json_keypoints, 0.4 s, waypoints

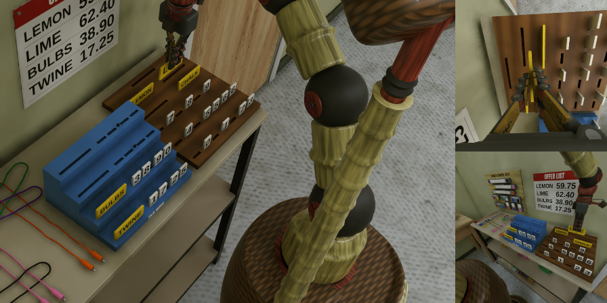R 703 -143 119, 1 0 -100, -98 -22 -1, 5. Camera -227 766 1302, 39 -52 -76, -66 -73 17
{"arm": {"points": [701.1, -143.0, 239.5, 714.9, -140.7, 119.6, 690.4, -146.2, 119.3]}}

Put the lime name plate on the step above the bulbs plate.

{"arm": {"points": [626.4, -21.8, 303.2, 636.4, -19.5, 183.3, 616.9, -24.0, 183.2]}}
